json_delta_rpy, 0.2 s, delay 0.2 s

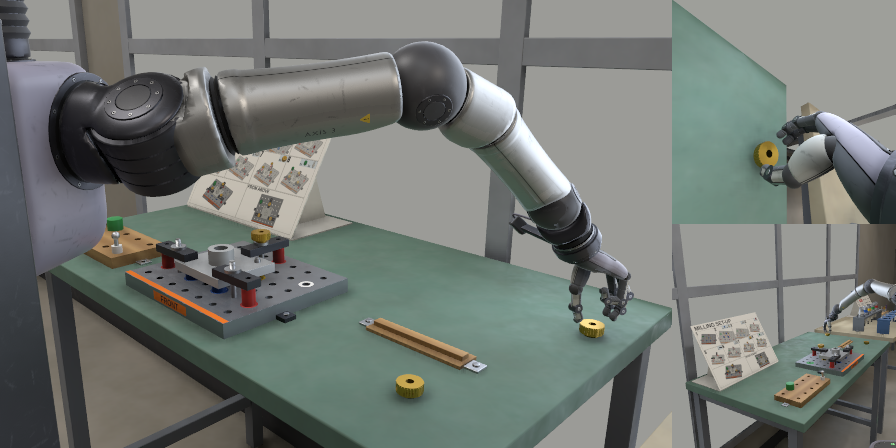R 425 -650 36, 0 0 -100, 50 -86 0, 41, tips 13 13 104, 20 66 105, 5 66 105, -9 34 56. Base. Camera -497 -508 421, 93 25 -28, 26 -96 0

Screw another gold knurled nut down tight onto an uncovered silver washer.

{"arm": {"position": {"x": 0.8, "y": 0.8, "z": -9.4}, "grip": 0.46, "thumb": {"thumb_x": 0.2, "thumb_y": 5.0, "thumb_z": 0.0}, "index": {"index_x": 0.0, "index_y": -2.2, "index_z": 0.0}, "middle": {"middle_x": 0.0, "middle_y": -2.1, "middle_z": 0.0}}}
